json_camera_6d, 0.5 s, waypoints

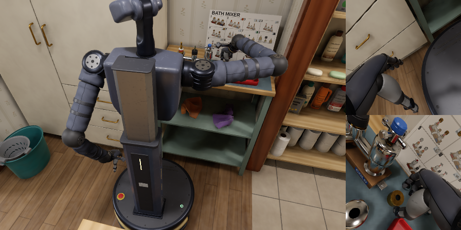R 315 -318 1467, -1 73 68, -15 -67 72, 33, tips 15 14 124, 15 80 126, 6 44 74, -10 40 66, -21 39 59. L -351 304 1519, -1 73 68, -16 67 -72, 96, tips 15 12 123, 21 -106 124, 4 -106 125, -13 -107 122, -28 -104 102. Base. Camera 1673, 1 -73 -68
{"right": {"position": [0.315, -0.318, 1.467], "rotation": [-0.988, 0.094, -0.120, -0.151, -0.675, 0.722], "gripper": 0.033, "thumb": [0.015, 0.014, 0.124], "index": [0.015, 0.080, 0.126], "middle": [0.006, 0.044, 0.074], "ring": [-0.010, 0.040, 0.066], "little": [-0.021, 0.039, 0.059]}, "left": {"position": [-0.351, 0.304, 1.519], "rotation": [0.988, 0.116, -0.105, -0.156, 0.673, -0.723], "gripper": 0.096, "thumb": [0.015, 0.012, 0.123], "index": [0.021, -0.106, 0.124], "middle": [0.004, -0.106, 0.125], "ring": [-0.013, -0.107, 0.122], "little": [-0.028, -0.104, 0.102]}, "base": [0.000, 0.000, 0.000]}

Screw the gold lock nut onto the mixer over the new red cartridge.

{"right": {"position": [0.314, -0.301, 1.483], "rotation": [-0.988, 0.097, -0.124, -0.157, -0.674, 0.722], "gripper": 0.033, "thumb": [0.015, 0.014, 0.124], "index": [0.015, 0.080, 0.126], "middle": [0.006, 0.044, 0.074], "ring": [-0.010, 0.040, 0.065], "little": [-0.021, 0.040, 0.059]}, "left": {"position": [-0.351, 0.304, 1.518], "rotation": [0.988, 0.116, -0.105, -0.156, 0.674, -0.722], "gripper": 0.096, "thumb": [0.015, 0.012, 0.123], "index": [0.021, -0.106, 0.124], "middle": [0.004, -0.106, 0.125], "ring": [-0.013, -0.107, 0.122], "little": [-0.028, -0.104, 0.102]}, "base": [0.000, 0.000, 0.000]}
